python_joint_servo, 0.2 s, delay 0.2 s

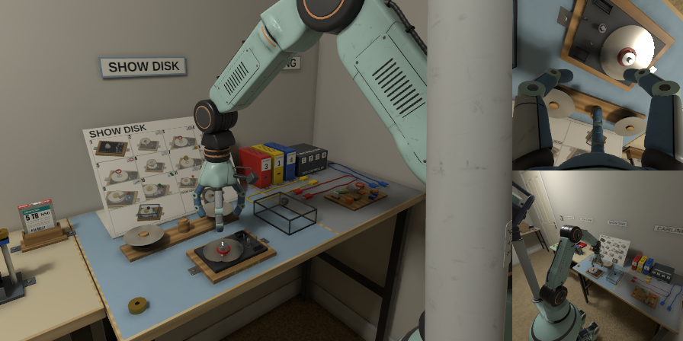R joints -12 25 98 -2 47 -76, 477 105 80, -1 1 -100, 1 100 1, 83, tips 0 -48 145, 44 25 146, -43 25 146. Torso joints 212. Base. Camera -146 457 464, 75 -56 -35, -60 -80 0
arm.servo_j([-0.207, 0.441, 1.707, -0.040, 0.828, -1.329])
arm.gripper.move(0.083)
arm.move_thumb(0.000, -0.048, 0.145)
arm.move_index(0.044, 0.025, 0.146)
arm.move_middle(-0.043, 0.025, 0.146)
torso.move(0.212)
base.move(0.000, 0.000, 0.000)

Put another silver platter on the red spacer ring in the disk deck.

arm.servo_j([-0.108, 0.624, 1.343, -0.027, 1.001, -1.364])
arm.gripper.move(0.105)
arm.move_thumb(0.000, -0.061, 0.147)
arm.move_index(0.053, 0.030, 0.147)
arm.move_middle(-0.053, 0.030, 0.147)
